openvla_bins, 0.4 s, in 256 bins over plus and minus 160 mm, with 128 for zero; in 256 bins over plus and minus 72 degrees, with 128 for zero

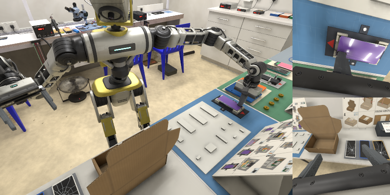R -351 56 507, 65 75 -11, -62 44 -65, 110. L 515 32 879, 0 79 62, -57 -50 64, 0. Base. Camera 609, 0 -79 -62

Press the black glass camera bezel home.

128 128 128 128 128 128 255 128 136 135 128 128 128 0 128 128 128
